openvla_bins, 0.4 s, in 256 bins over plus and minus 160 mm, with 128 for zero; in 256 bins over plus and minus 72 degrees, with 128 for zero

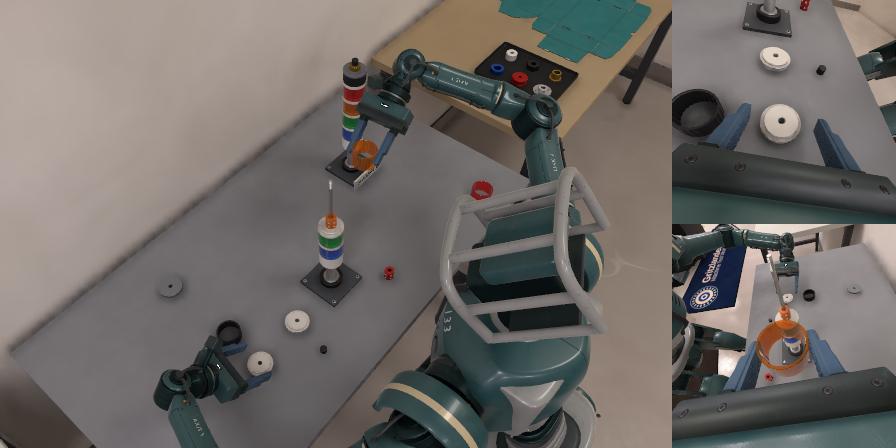R 61 -150 1253, -45 89 4, -83 -44 34, 55. L -181 301 1278, 62 -7 78, 65 60 -46, 80. Base. Camera 1239, 0 -61 -79

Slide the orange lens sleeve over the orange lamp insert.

88 132 66 128 122 121 110 128 128 128 128 128 128 184 128 128 128
